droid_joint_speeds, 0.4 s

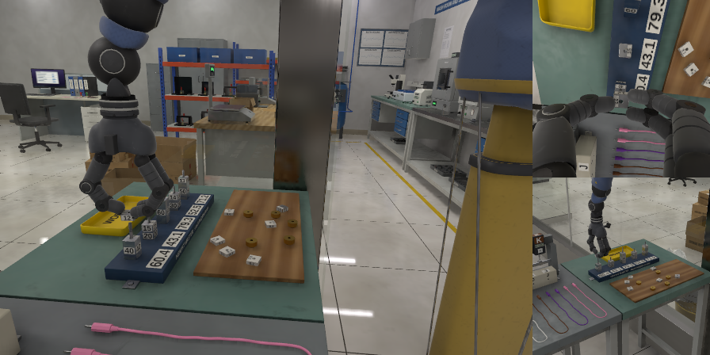R joints -25 114 -84 90 21 21 19, 46 -1014 118, 0 -1 -100, 14 99 -1, 17, tips 0 -21 159, 15 18 160, -15 19 160. Torso joints 903. Base. Camera 629 -837 373, -94 12 -31, 12 99 3

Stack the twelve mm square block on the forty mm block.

[0.00, -0.01, 0.00, -0.01, 0.00, 0.00, 0.00, 0.99, 0.000, 0.000, 0.000, 0.000, 0.000, 0.000, 0.000, 0.000, 0.000, 0.000, 0.000, 0.000, 0.000]
